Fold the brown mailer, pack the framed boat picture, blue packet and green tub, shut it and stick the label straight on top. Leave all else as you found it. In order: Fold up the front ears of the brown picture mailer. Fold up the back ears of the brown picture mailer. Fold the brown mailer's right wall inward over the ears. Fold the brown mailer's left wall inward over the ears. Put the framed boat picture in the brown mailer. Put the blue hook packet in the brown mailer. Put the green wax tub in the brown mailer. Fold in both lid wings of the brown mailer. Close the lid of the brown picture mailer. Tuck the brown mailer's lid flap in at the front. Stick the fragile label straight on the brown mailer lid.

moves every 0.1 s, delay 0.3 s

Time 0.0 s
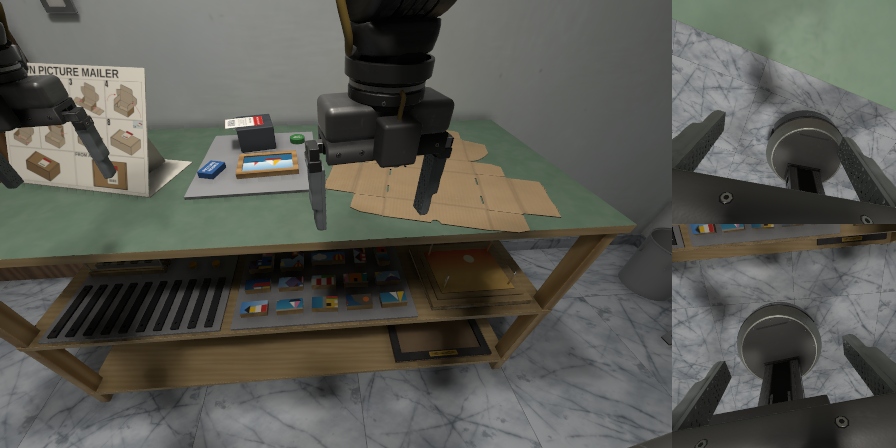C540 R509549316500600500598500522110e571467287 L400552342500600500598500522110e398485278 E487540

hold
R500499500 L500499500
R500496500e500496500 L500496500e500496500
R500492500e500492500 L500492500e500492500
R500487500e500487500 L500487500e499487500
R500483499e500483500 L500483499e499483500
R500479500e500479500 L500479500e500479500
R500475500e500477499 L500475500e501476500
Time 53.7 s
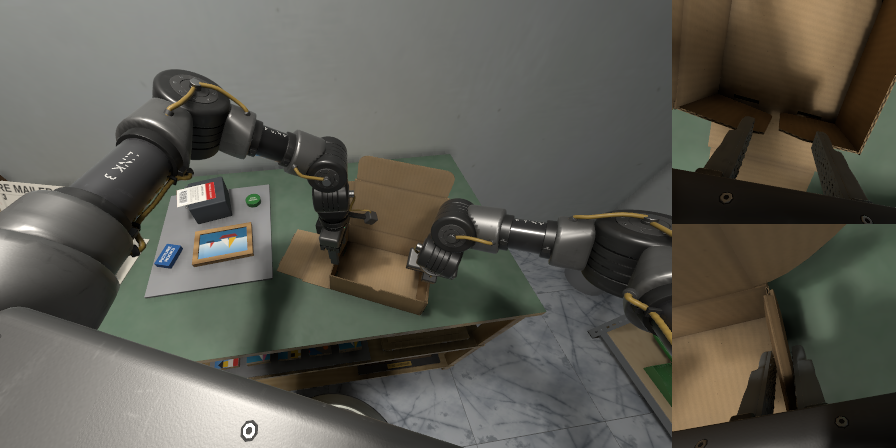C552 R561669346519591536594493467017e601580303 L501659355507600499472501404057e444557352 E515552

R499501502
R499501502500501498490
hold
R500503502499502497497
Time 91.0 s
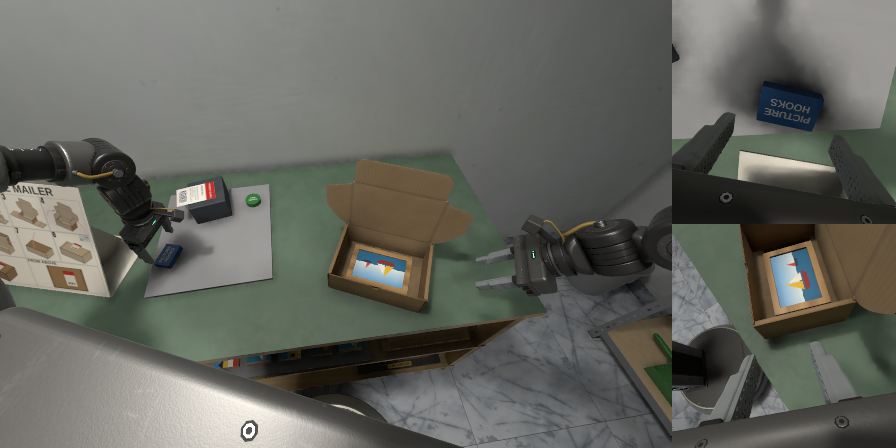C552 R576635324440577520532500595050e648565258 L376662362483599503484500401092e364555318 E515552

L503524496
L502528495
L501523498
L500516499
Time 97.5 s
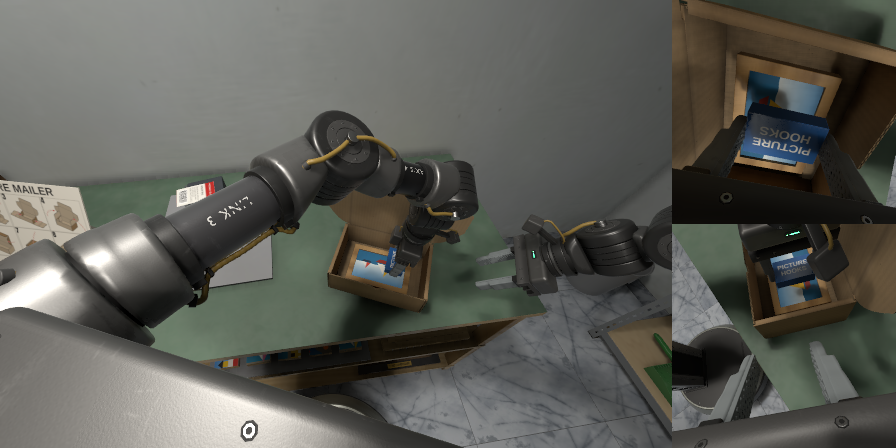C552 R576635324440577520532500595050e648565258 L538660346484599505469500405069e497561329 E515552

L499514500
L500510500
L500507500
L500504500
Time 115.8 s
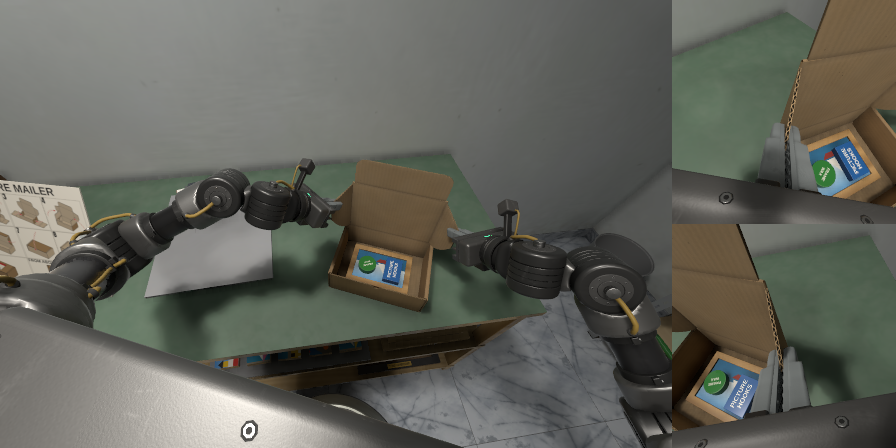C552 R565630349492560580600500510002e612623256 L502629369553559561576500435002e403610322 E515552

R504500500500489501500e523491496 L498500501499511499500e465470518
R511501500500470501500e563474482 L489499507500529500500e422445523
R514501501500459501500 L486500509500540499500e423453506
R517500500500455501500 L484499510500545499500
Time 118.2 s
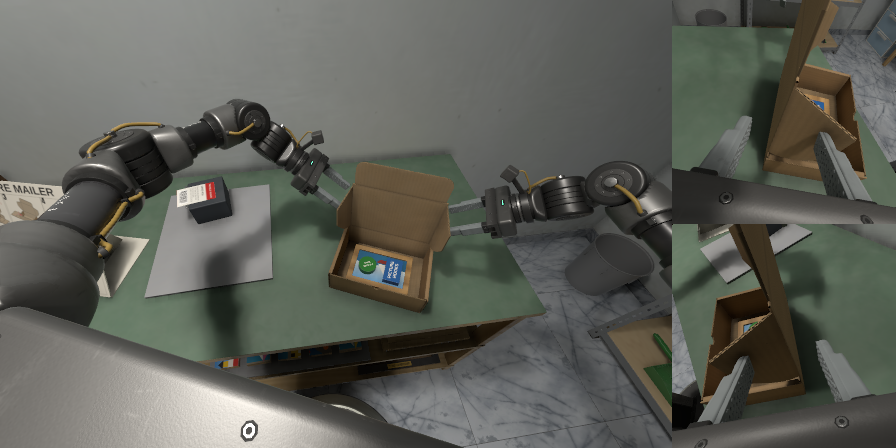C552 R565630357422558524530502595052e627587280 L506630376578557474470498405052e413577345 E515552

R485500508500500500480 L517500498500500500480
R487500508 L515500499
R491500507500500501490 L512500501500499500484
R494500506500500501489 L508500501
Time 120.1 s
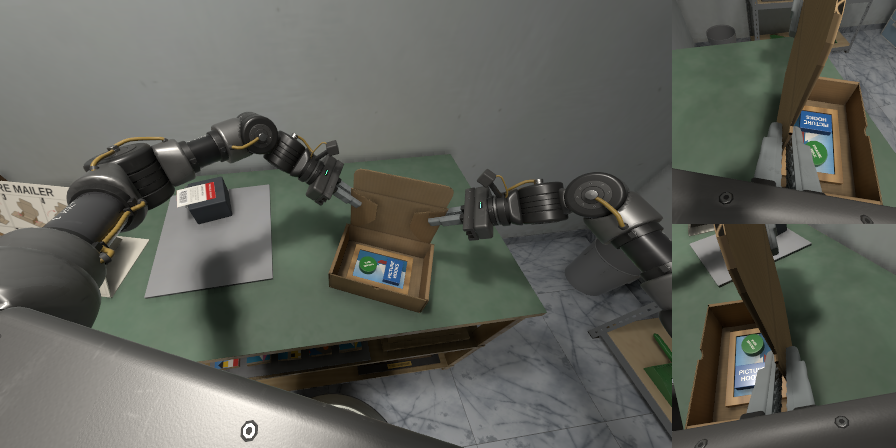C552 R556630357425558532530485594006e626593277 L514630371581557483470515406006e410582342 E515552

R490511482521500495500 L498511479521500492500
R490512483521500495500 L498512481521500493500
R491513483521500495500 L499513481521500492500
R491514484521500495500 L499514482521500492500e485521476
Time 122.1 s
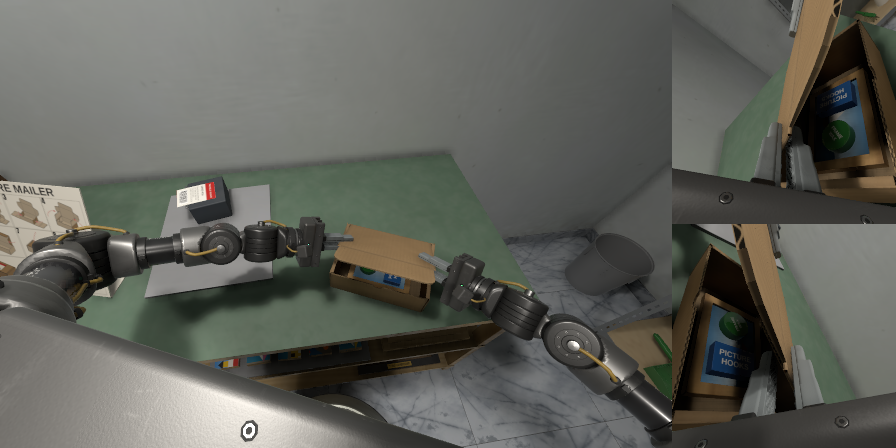C552 R549644339437531571516415551016e627617237 L509643352593531522484584449006e387605316 E515552

R527483469501499499500e528473472 L500500500501500499500
R517470470505495492495e528468481
R502456475508491484490
R483452483510489480500
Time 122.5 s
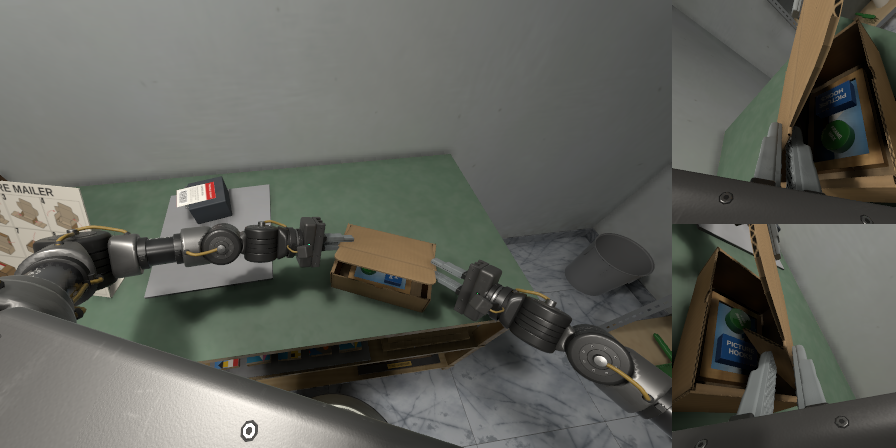C552 R556639330437531571515415551019e635610228 L509643351593531521484585449006e387605317 E515552

R468459491509489481500
R454477503507491485500
R445490512506494489493 L500500500
R440499517504495491500
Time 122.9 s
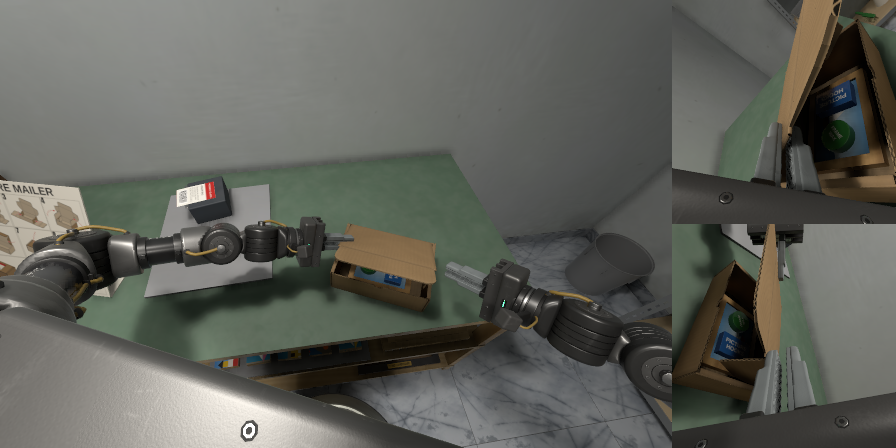C552 R554624322437537568493410543007e642601228 L509643352593531521484585450006e387605317 E515552

R438501518504496492500
R438503517503496493500
R440505514502497495500
R450506510
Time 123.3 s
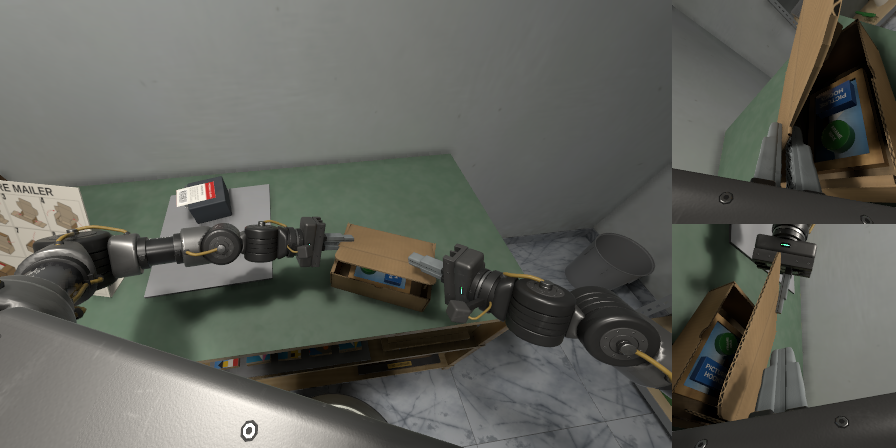C552 R531620328437542566474409534000e628610252 L509643351593531522483585450006e387605316 E515552

R463507506
R479512497
R489516489
R495522486e493519474
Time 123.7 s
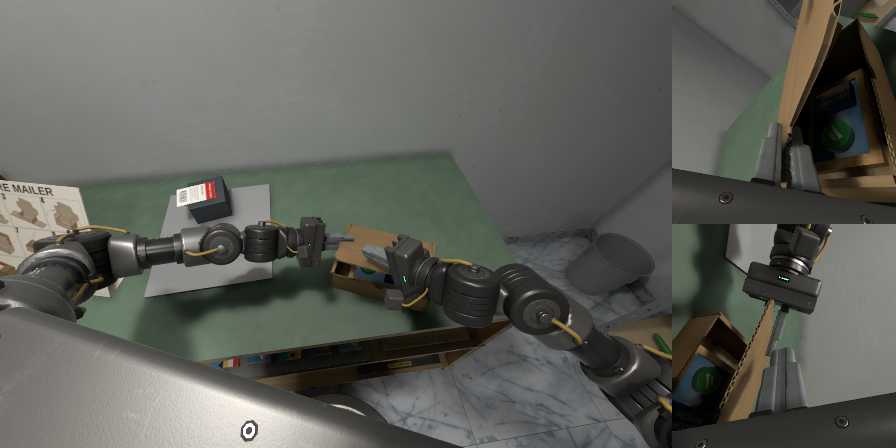C552 R511623332438544565469410532000e611618265 L509643351593531521484585450006e387605316 E515552

R497523487e494518471
R498523492e494516473
R499524495500501500500e494514476
R501524499499503499500e491513480
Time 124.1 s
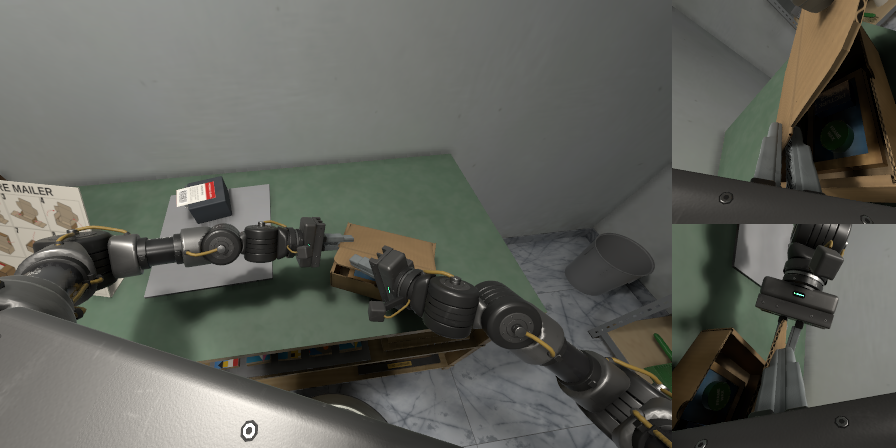C552 R508630329437544565469410531000e607625258 L509643351593531521483585450006e387605316 E515552

R502523502498506498500e488513482
R503522506497509498500
R504522508497511497500
R505520511497512497500
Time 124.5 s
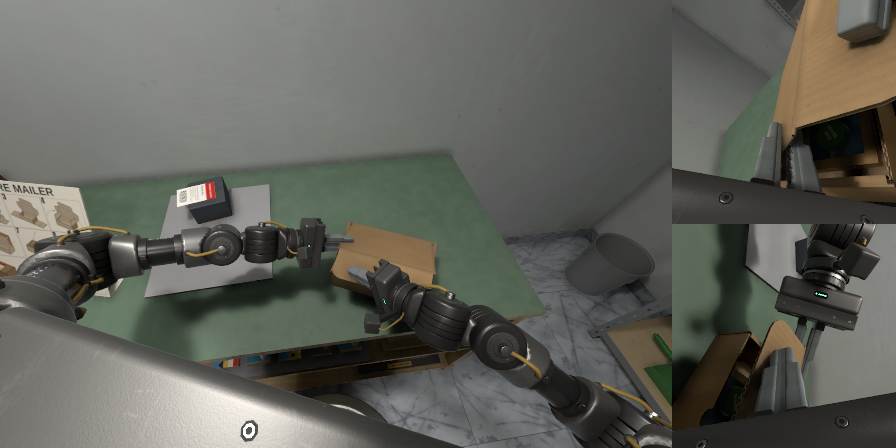C552 R507638328440544567470410533000e603630250 L509644351593531521483585450006e387605316 E515552

R506518513497511497500
R506514514497510498500
R506512514497509499500
R505508512498508499500
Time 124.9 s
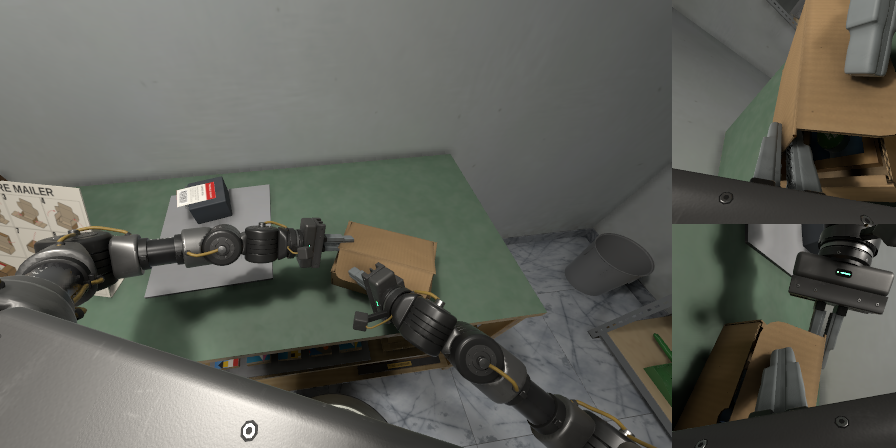C552 R509644332451548573473412539000e595636245 L509644351593531521483585450006e387605316 E515552

R504506510499506500500 L500500498
R503506506 L499504496502500499500
R502510502 L499507494506501498500
R501513499 L498510492509501496500
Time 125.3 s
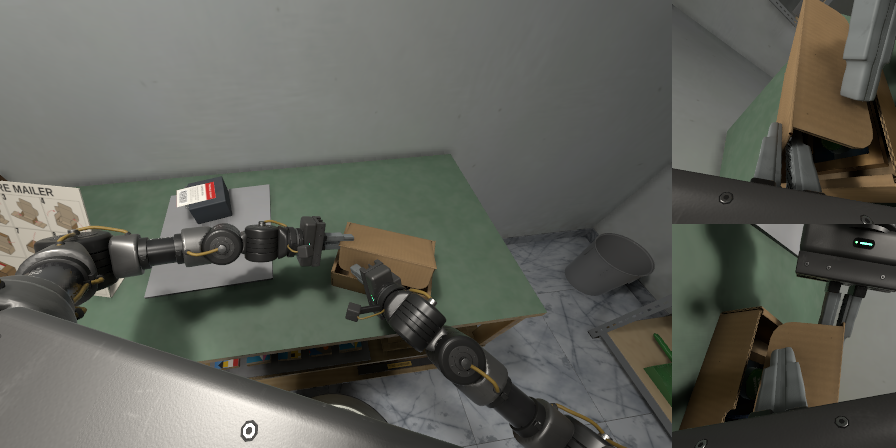C552 R510647336458550576476414544000e590638245 L509643352593530522484585450006e387605316 E515552

R501514498 L498511492510501496500
R501515498 L498512492511501496500
R502512497 L499512493510501496500
R506500489500500499500 L499511494509501497500
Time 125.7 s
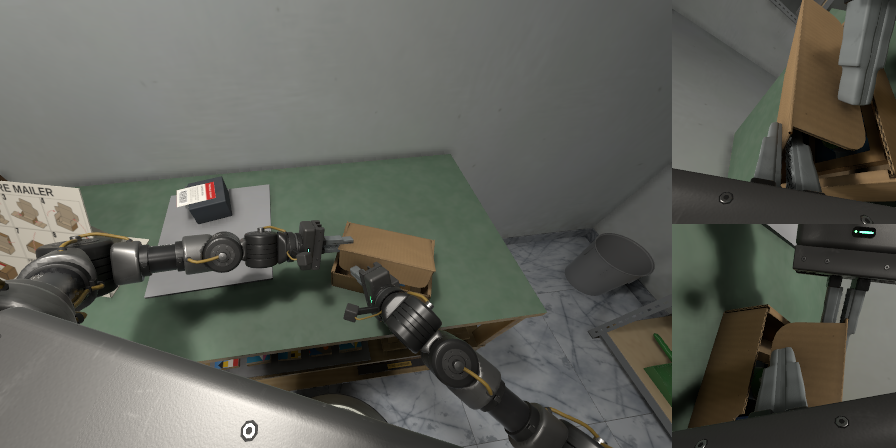C552 R510652335459550576476414544000e589638243 L509646351594525525487590459006e387608313 E515552

R511485482498500498500 L499509494507500497500
R514473482496498497500 L498510495508500498500
R512469487493497496500e531480533 L498510496508500497500
R515473498492497495500e542463560 L499508497506501498500
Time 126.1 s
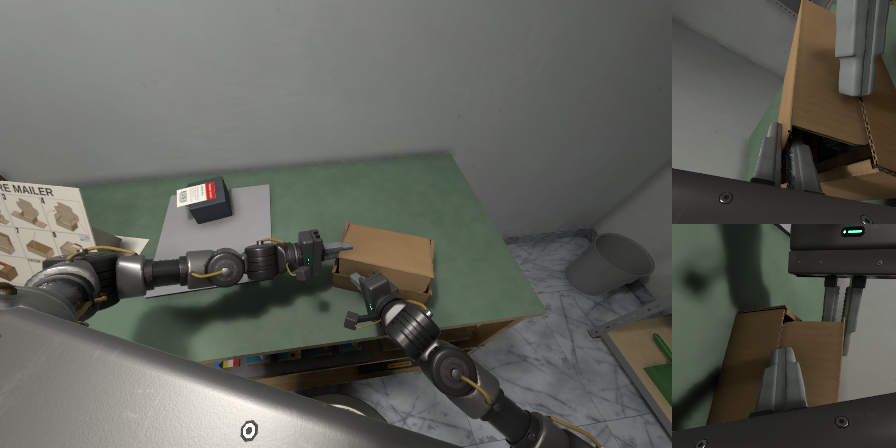C552 R511653331459552575475414545000e591639239 L509649349595518527490595470006e388612309 E515552

R520480508492497495500e542450575
R526491516492498495500e534449566
R529500521493498496500e524459546 L500501500500500499500
R525508520494498497500e516475522
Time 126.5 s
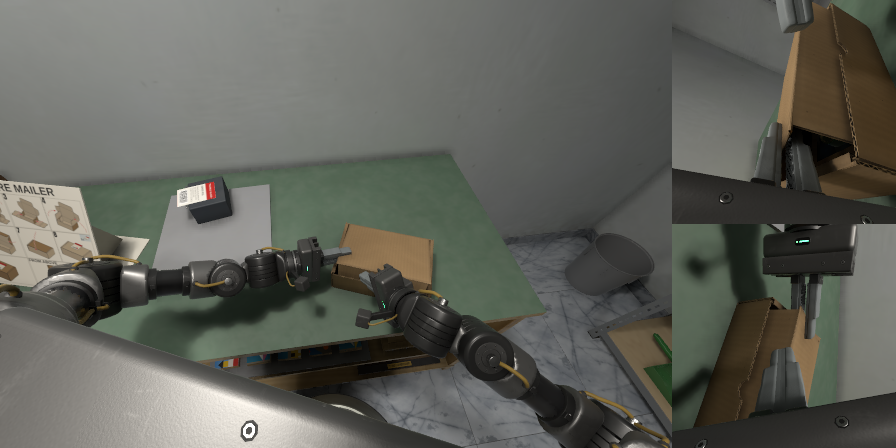C552 R516642329460560569469420551000e604627257 L508652348595514528492597478006e389615308 E515552

R517514515
R507513506
R503509502
hold
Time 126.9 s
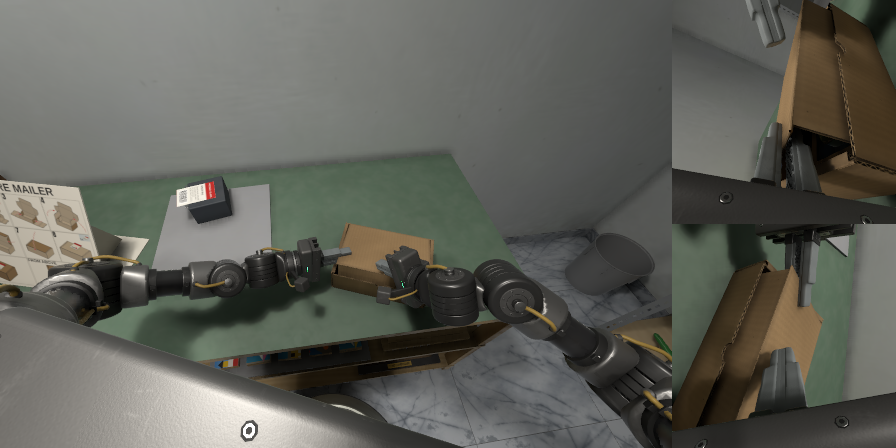C552 R525643336461566564465425556000e611617267 L508652348595514528493597477006e389615307 E515552

R500500500
hold
hold
hold
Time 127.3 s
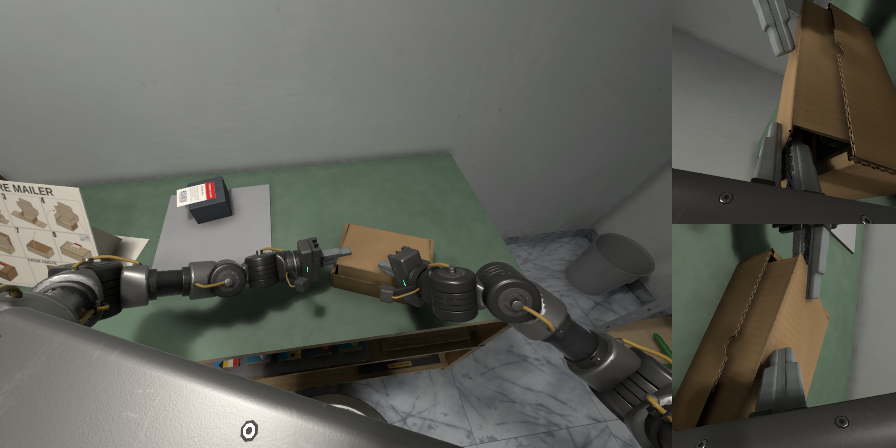C552 R526646337461567563464425556000e612618265 L508652348595514528493597477006e389615307 E515552

hold
R499499500
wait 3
L500500500500500499510
hold
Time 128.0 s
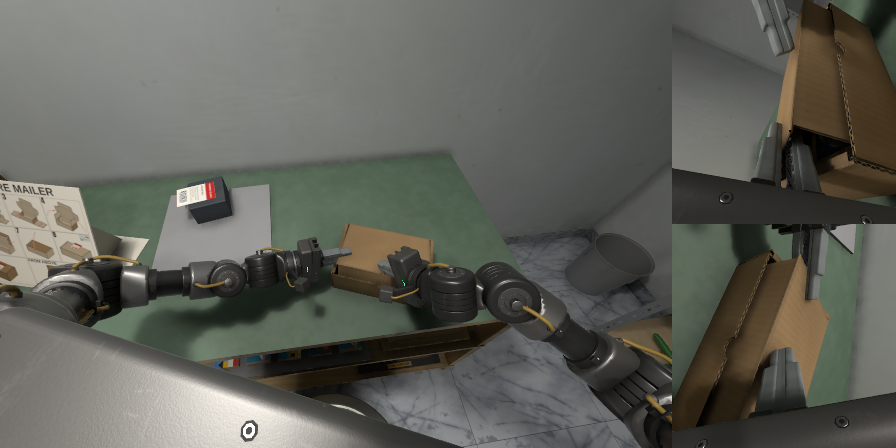C552 R526646337461567563464425556000e611618266 L508652348595514528493597477006e389615307 E515552

hold
hold
hold
hold
L490497497
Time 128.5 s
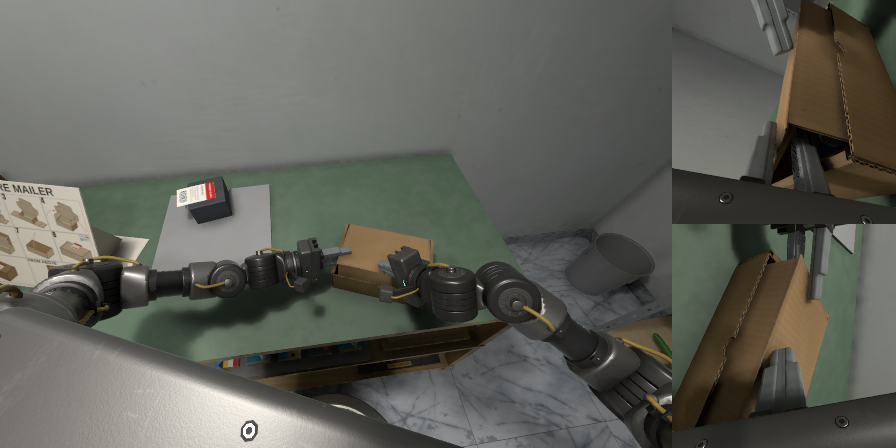C552 R526646337461566564464425556000e611618266 L508652348595513528493597477016e389615307 E515552

L479496493
L465494489
L460493488500500501497
R500505498 L462493493494498504497
R499511497 L471493500488496509496
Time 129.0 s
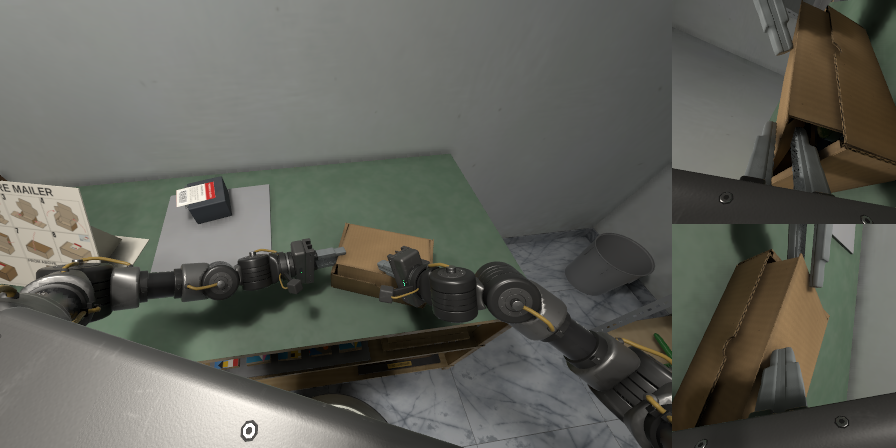C552 R526646337460566563465425556000e611618266 L501651346595513528493597477016e383612305 E515552

R499516496 L485494508482495513500
R499517496 L495494513479494515500e495473522
R500516497 L501494517477493516500
R500516497 L501495517476493517497
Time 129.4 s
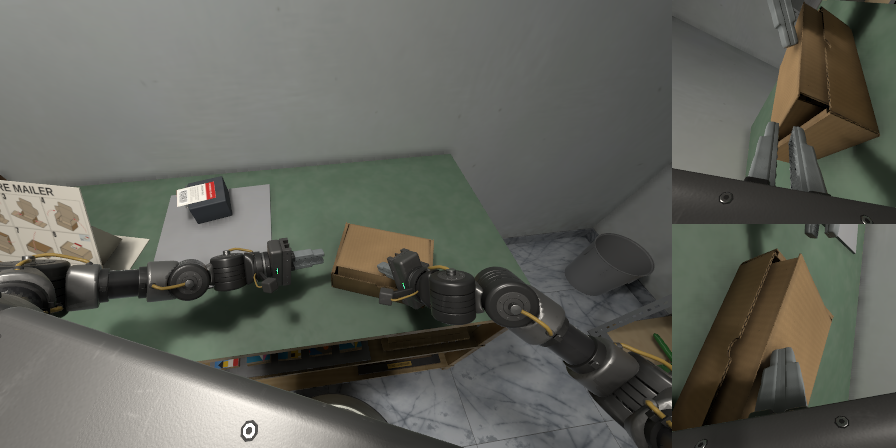C552 R526648336461567563464425556000e612619264 L490648345593523530487594468012e374605303 E515552

R500513498 L502494517476493517500
R500511499 L502494515477494517500
R500507500 L502494515477494517500
R500506500 L502494515477493518500
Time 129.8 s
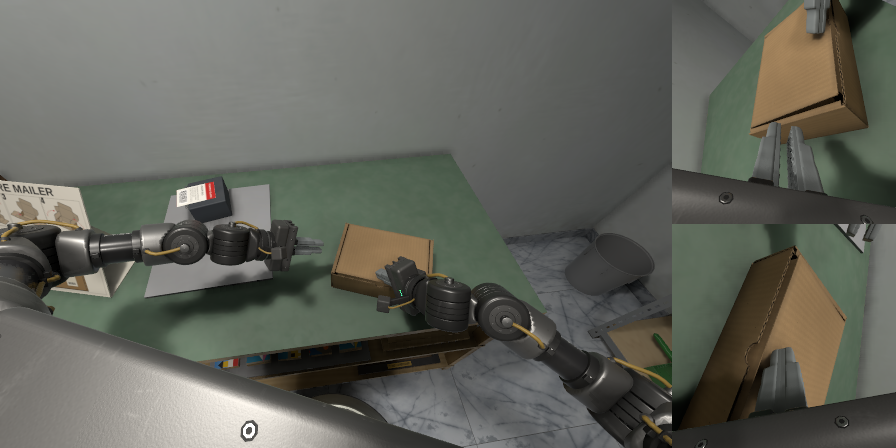C552 R526654335461567563464425556000e610622259 L490646351582551526473575440008e374595312 E515552

L502493515476493518500
L502493514476493518492
L502492514476493517500
L502492513477493517500
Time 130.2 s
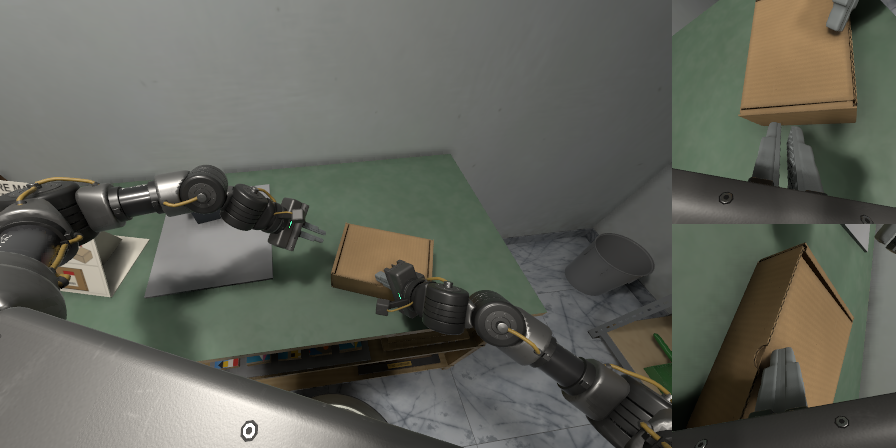C552 R526657335461566564465425556000e610624257 L490644358564576512466543416008e387584331 E515552

L502493511480495514500
L502494507485496511500e534477520
L501497503492498506500e519485511
R500502499499500499500 L500498501497499503500
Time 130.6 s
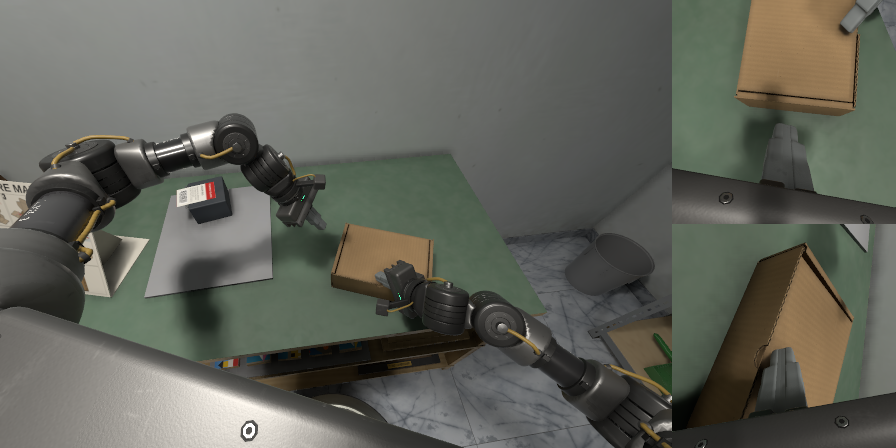C552 R526657335461566564465425556000e610624257 L491641362547588495468512406000e400577340 E515552

hold
hold
hold
R505485502499497500510
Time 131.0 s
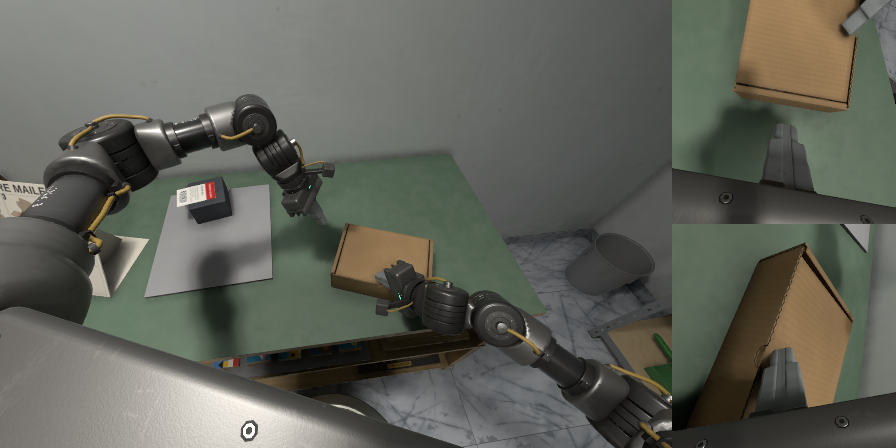C552 R526657335461567564464425556000e610624257 L491639364540591488470500405000e409572345 E515552

R510470503499495500520
R512461504500496500500
R509467501500498500520
R505473500
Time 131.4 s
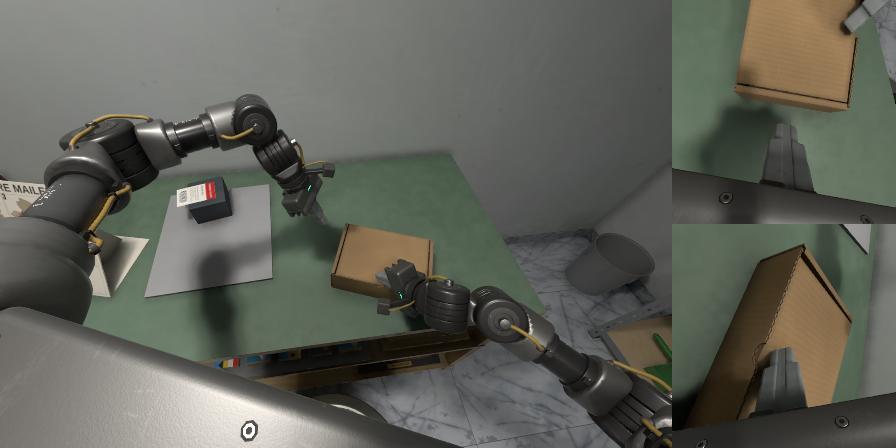C552 R527652336459567562463425555008e612620261 L491639364540591488470500405000e409572345 E515552

R503480499
R502489499
R501496500
hold
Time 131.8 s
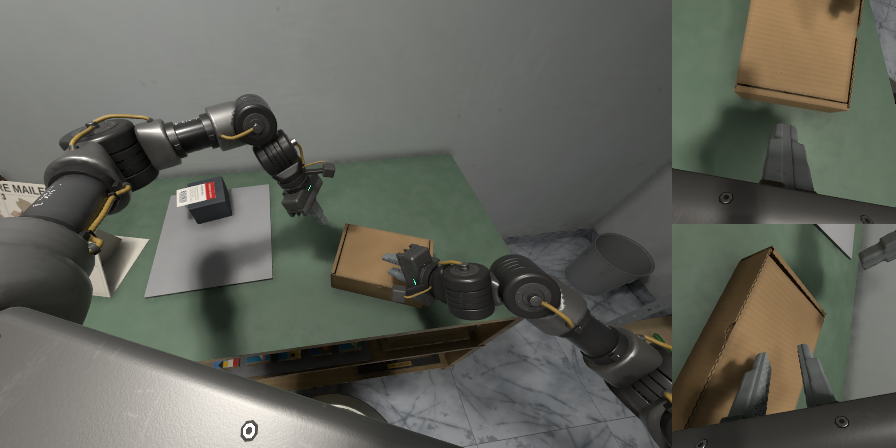C552 R530641335458566562462425554028e616613267 L491639364541591488470500405000e409572345 E515552

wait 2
B500500502
B500500506
B500500513
L500500500 B500500521
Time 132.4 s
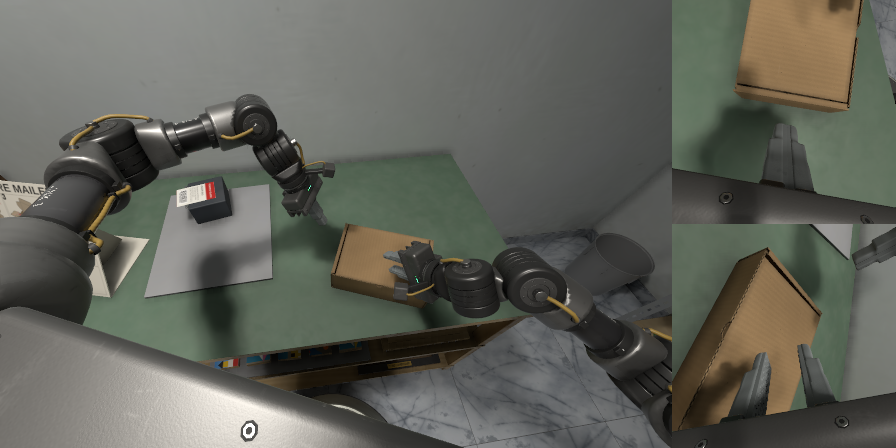C552 R530640335458567561462425555028e616612268 L491639364541591488470500405000e409572345 E515552

L499500500 B500500529
B500500536
R499500500 B500500542
L499500500 B500500548
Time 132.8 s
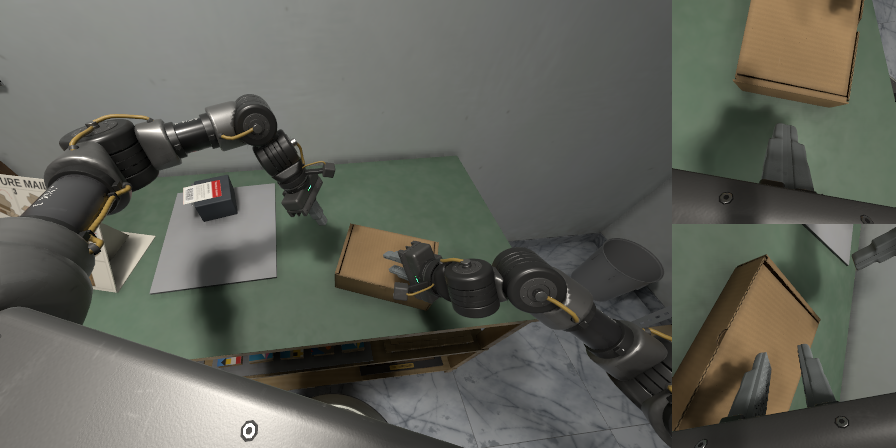C552 R530640335458567561462425555028e615612270 L491639364540591488470500405000e407572344 E515552

R499500500 B500500554
B500500560
B500500565
R499499500500499500500 L499500499 B500500571
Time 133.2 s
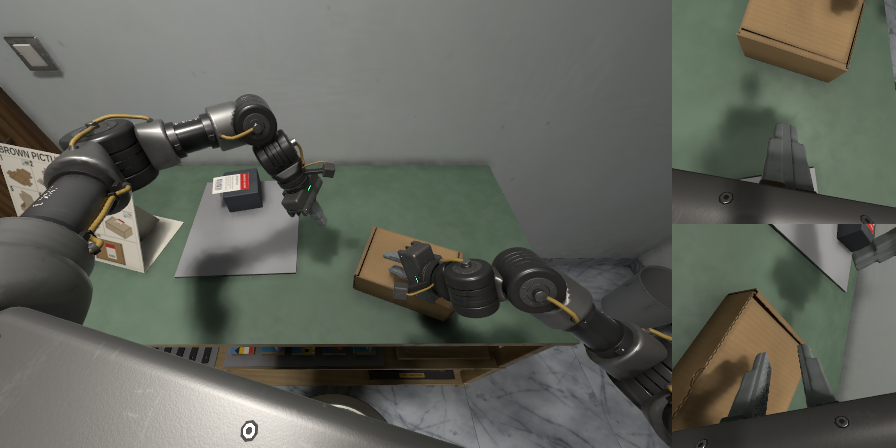C552 R530640335458567561462425555028e615612271 L491640364540591488470500405000e406572343 E515552

L499500499 B500500576
B500500579
R499500500 B500500582
B500500585
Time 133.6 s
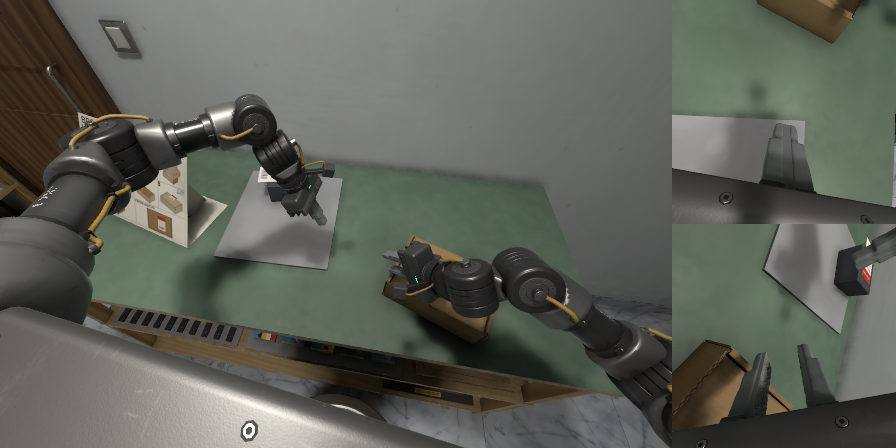C552 R529640336457567561461425554028e615612272 L491640364540591488470500405000e405572343 E515552

L499499500 B500500587
B500500589
B500500591
B500500592
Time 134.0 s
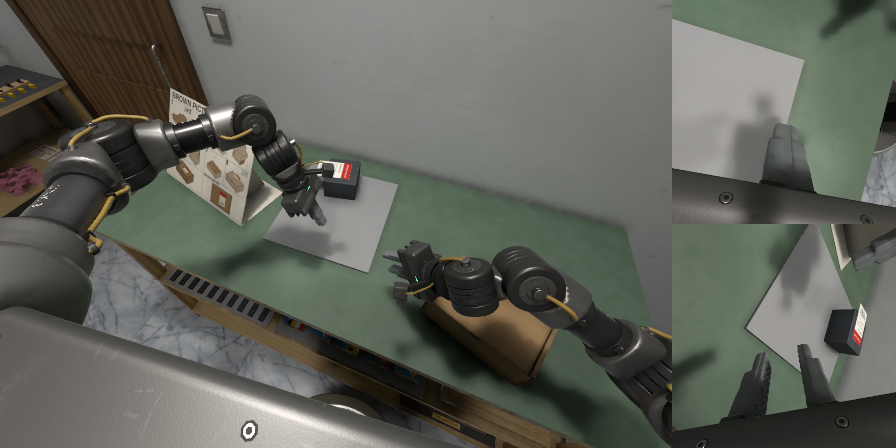C552 R529640336457567561461425554028e614612272 L491640363541591488470500405000e405572342 E515552

B500500591
B500500590
B500500588
B500500587
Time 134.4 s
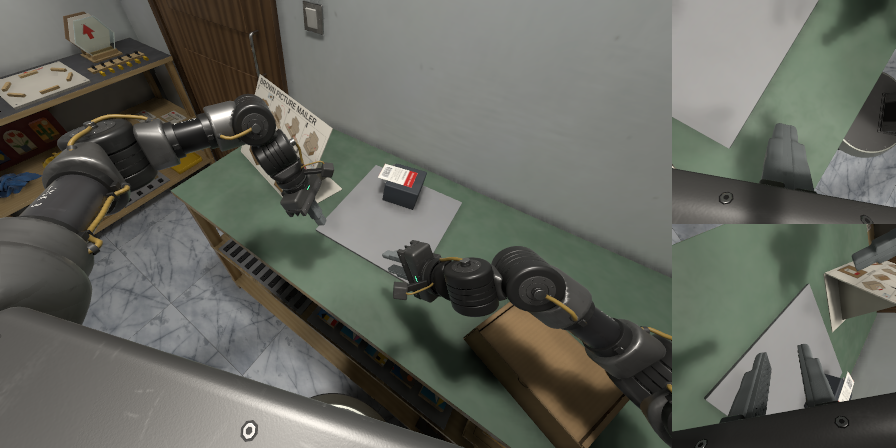C552 R529640336457567561461426554028e614612272 L490639364541591488470500405000e405571342 E515552

B500500582
B500500580
B500500577
B500500573
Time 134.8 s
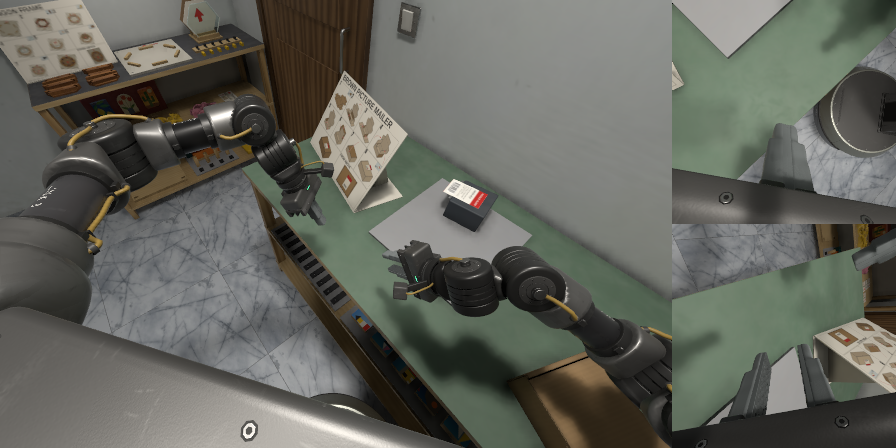C552 R529640336457567561461426554028e615612272 L491639364541591488470500405000e405572342 E515552

B500500566
R501500499 L501500499 B500500561
B500500555
B500500550
